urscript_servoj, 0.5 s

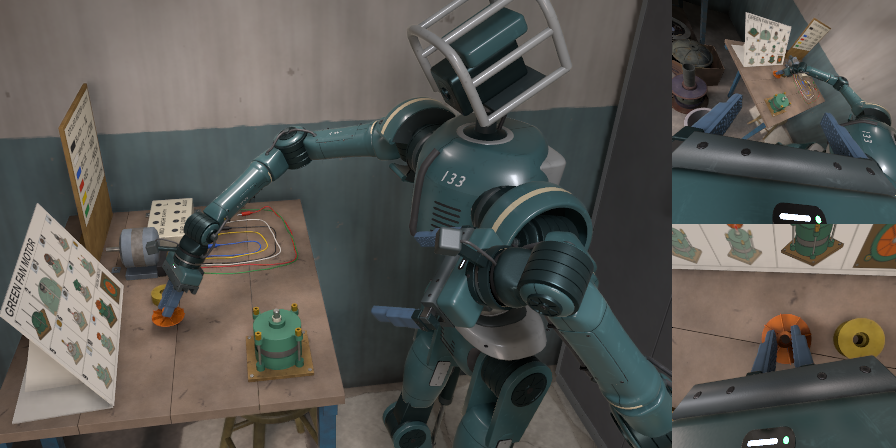R joints 70 46 -93 74 -114 42 28, 621 -297 53, 49 9 -87, 18 -98 0, 21. L joints 14 74 37 107 -47 90 -2, 347 343 505, 39 -81 -43, -72 -56 40, 110. Torso joints 496. Base. Camera 653 940 973, -29 -81 -51, -94 34 0
servoj([1.2164, 0.8005, -1.6153, 1.2849, -1.9842, 0.7334, 0.4834]) # right
rq_move(207) # right
servoj([0.2396, 1.3001, 0.6481, 1.8677, -0.8251, 1.5760, -0.0347]) # left
rq_move(0) # left
set_torso([0.496])
set_base([0.000, 0.000, 0.0000])

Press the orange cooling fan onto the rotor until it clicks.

servoj([1.2726, 0.9393, -1.6042, 1.7489, -2.1200, 0.8945, 0.6539]) # right
rq_move(221) # right
